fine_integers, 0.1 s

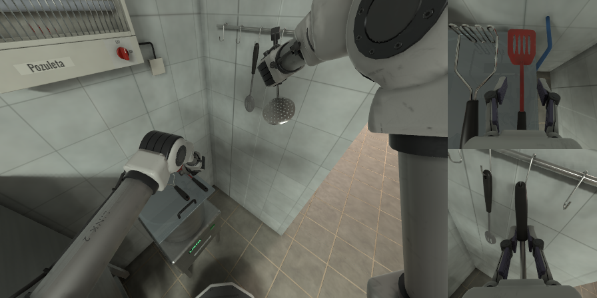R 750 -256 1456, 88 -40 -24, -33 -90 28, 18. L 716 171 939, 48 43 -77, 68 -73 2, 58. Camera 141 -7 1628, 73 -6 -68, -8 -100 0
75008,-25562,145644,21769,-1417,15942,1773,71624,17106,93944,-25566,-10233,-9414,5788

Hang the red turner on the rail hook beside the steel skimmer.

75687,-25747,144669,20421,-1696,16740,0,72076,17682,92087,-24814,-10268,-9920,5788
